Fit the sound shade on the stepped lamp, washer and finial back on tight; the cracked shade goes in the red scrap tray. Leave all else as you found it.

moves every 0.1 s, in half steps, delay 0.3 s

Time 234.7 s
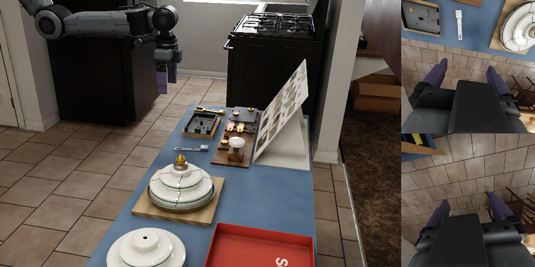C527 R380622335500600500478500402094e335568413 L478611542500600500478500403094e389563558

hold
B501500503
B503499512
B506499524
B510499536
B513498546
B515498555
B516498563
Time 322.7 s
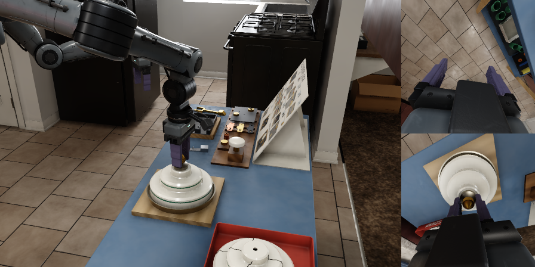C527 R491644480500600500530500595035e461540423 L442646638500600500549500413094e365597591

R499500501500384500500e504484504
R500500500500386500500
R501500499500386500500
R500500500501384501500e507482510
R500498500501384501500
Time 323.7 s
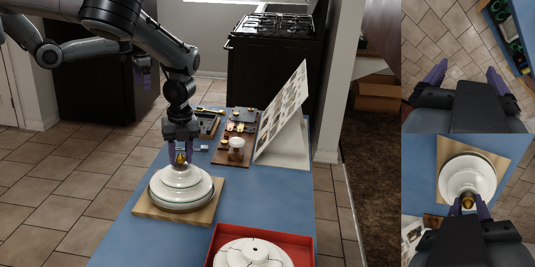C527 R491644481500600500405500468035e464532427 L442646638500600500549500413094e365597591

R500500500500500500500
hold
R500500500500508500500
R500500500500550500500
R500500500500592500500
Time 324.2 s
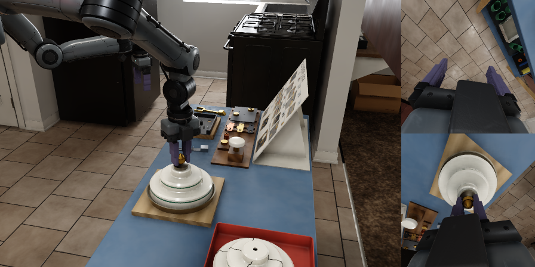C527 R491644481500600500413500450025e464531427 L442646638500600500549500413094e365597591

R500500500500610500500e496510493
R499500499500614500500
R499500499500616500500
R499500499500616500500
R499500499500614500500
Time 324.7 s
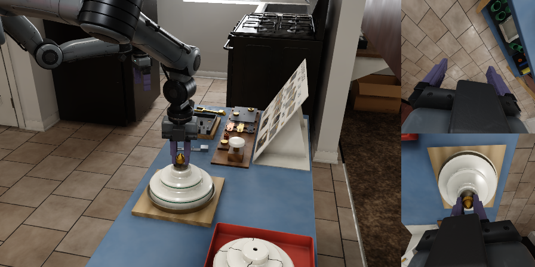C527 R491644481500600500402500518025e464533426 L442646638500600500549500413094e365597591

R497500500500614500500e497510497
R497502500500614500500
R497502500500616500500
R497502500500616500500
R497502500500614500500
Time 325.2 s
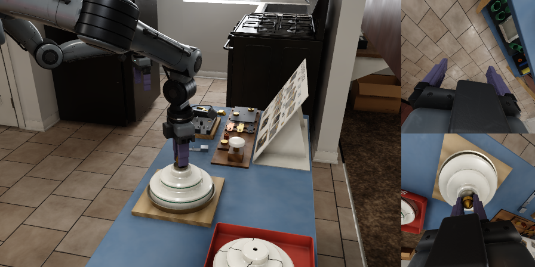C527 R491644481500600500472500596025e462537424 L443645638500600500549500413094e365597591

R499502501500614500500e497508497
R497502503500616500500
R497502503500616500500
R497502503501614501500
R499502501501614501500e499510501
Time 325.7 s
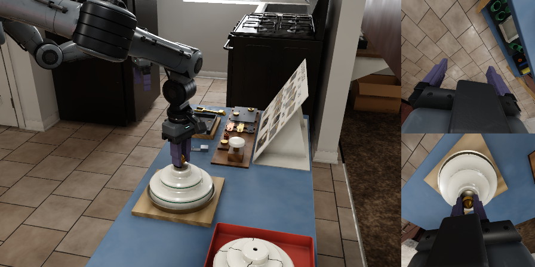C527 R491644480500600500573500568025e461541423 L443646638500600500549500413094e365597591

R500502503501616501500
R500502503500616500500
R500502503500614500500
R500502503500614500500
R500502503500616500500e497510500
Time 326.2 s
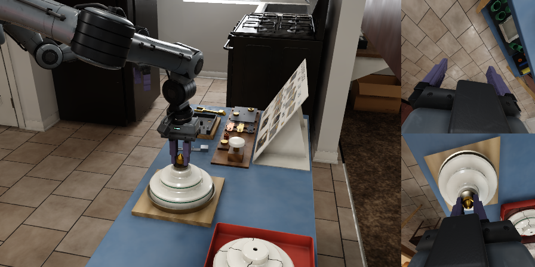C527 R491644480500600500594500465025e460544422 L442646638500600500549500413094e365597591

R501502501500616500500
R501502501500606500511
R501502501500566500500
hold
R501502501500504500500
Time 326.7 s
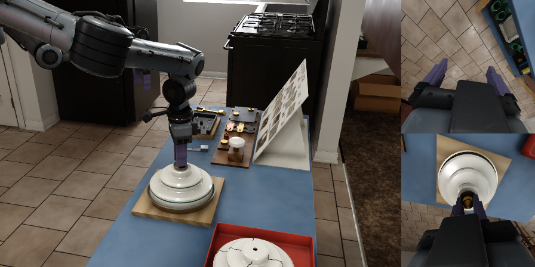C527 R491644480500600500512500401025e459548421 L442646638500600500549500413094e365597591

hold
hold
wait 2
R500500500500450500500e504490502
R500500500500400500500
R501498499500386500500
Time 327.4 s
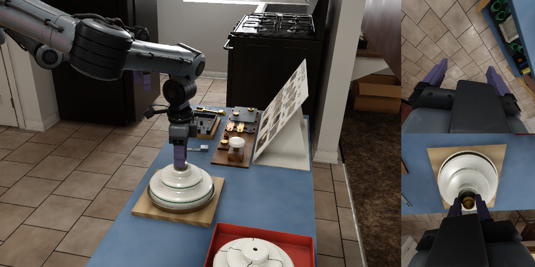C527 R491645481500600500492500400036e458549421 L442646638500600500549500413094e365597591

R500500500500386500500
R500500500500386500500e504486502
R500500500500384500500
R500498500500384500500
R499500499500386500500e504486502
